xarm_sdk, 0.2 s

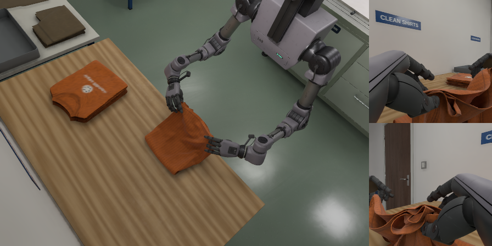R 470 -116 171, 9 80 -59, 78 31 55, 21, tips 15 38 124, 25 96 127, 5 52 128, -13 69 122, -33 70 110. L 471 112 173, 9 -80 -59, -77 32 -55, 13, tips 17 -44 123, 25 -93 128, 5 -51 127, -13 -69 122, -37 -90 109. Base. Camera 1163 404 1362, -45 -31 -84, -74 65 16
right.set_servo_cartesian([470.0, -116.1, 171.4, 137.0, -36.5, 140.8])
right.set_gripper_position(189)
right.move_thumb(15.4, 37.9, 123.8)
right.move_index(25.0, 96.0, 127.2)
right.move_middle(5.0, 52.4, 127.9)
right.move_ring(-12.7, 68.9, 121.6)
right.move_little(-32.8, 69.8, 109.6)
left.set_servo_cartesian([470.7, 111.6, 172.9, -136.8, -36.2, -141.4])
left.set_gripper_position(119)
left.move_thumb(16.8, -43.8, 123.3)
left.move_index(24.7, -93.4, 127.8)
left.move_middle(5.0, -51.1, 127.5)
left.move_ring(-12.7, -68.8, 121.5)
left.move_little(-37.1, -89.9, 108.8)
base.move(0.0, 0.0, 0.0)

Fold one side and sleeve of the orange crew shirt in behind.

right.set_servo_cartesian([486.8, -117.9, 192.7, 138.8, -40.5, 138.2])
right.set_gripper_position(61)
right.move_thumb(15.7, 46.9, 121.1)
right.move_index(25.6, 96.1, 127.6)
right.move_middle(5.0, 43.7, 123.8)
right.move_ring(-12.8, 69.4, 121.4)
right.move_little(-32.5, 70.0, 109.5)
left.set_servo_cartesian([486.7, 110.1, 193.1, -139.3, -40.5, -138.4])
left.set_gripper_position(0)
left.move_thumb(16.3, -51.8, 120.2)
left.move_index(25.3, -95.7, 127.2)
left.move_middle(5.0, -43.0, 123.4)
left.move_little(-37.5, -89.7, 109.0)
